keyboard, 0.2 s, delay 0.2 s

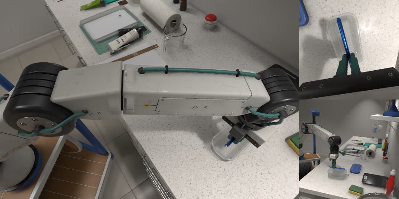R 222 526 202, 0 100 0, 62 0 -79, 10. Camera 626, -5 83 55, 100 7 0

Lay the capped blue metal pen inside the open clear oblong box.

> f27 x10
